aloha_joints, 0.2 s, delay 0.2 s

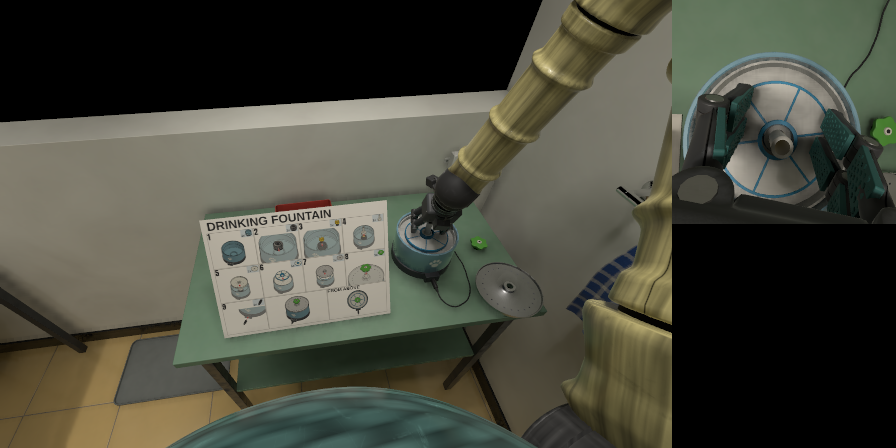R joints 143 23 -8 128 36 18 137, 635 -403 930, 41 -13 -91, -30 -95 0, 66. Torso joints 688. Base. Head -13 46. Camera 128 -19 1537, 67 -16 -72, -23 -97 0
[2.491, 0.404, -0.133, 2.237, 0.629, 0.319, 2.395, 0.59, 0.688, 0.000, 0.000, 0.000, -0.235, 0.807]

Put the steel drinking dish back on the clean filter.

[2.495, 0.383, -0.143, 2.240, 0.603, 0.305, 2.433, 0.59, 0.689, 0.000, 0.000, 0.000, -0.235, 0.807]
